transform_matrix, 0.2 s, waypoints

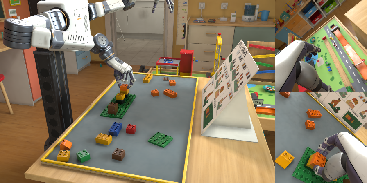R 469 -311 73, 2 0 -100, 100 1 2, 25, tips 14 27 124, 24 67 125, 5 67 124, -10 43 56, -22 41 51. L 536 302 337, 0 0 -100, -100 0 0, 96, tips 15 12 123, 21 -106 124, 4 -106 125, -13 -107 122, -28 -104 102. Camera 807 -1339 517, -24 88 -40, 97 25 -1
right matrix: -0.009 1.000 0.018 0.469 1.000 0.009 -0.003 -0.311 -0.003 0.018 -1.000 0.073; gripper: 0.025; thumb: 0.014 0.027 0.124; index: 0.024 0.067 0.125; middle: 0.005 0.067 0.124; ring: -0.010 0.043 0.056; little: -0.022 0.041 0.051
left matrix: 0.000 -1.000 0.001 0.536 -1.000 0.000 -0.001 0.302 0.001 -0.001 -1.000 0.337; gripper: 0.096; thumb: 0.015 0.012 0.123; index: 0.021 -0.106 0.124; middle: 0.004 -0.106 0.125; ring: -0.013 -0.107 0.122; little: -0.028 -0.104 0.102

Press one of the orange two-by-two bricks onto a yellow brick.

right matrix: -0.011 1.000 -0.001 0.468 1.000 0.011 -0.002 -0.311 -0.002 -0.001 -1.000 0.067; gripper: 0.011; thumb: 0.015 0.035 0.121; index: 0.023 0.063 0.124; middle: 0.005 0.063 0.123; ring: -0.010 0.043 0.055; little: -0.021 0.041 0.051
left matrix: 0.000 -1.000 -0.001 0.538 -1.000 0.000 0.000 0.302 0.000 0.001 -1.000 0.337
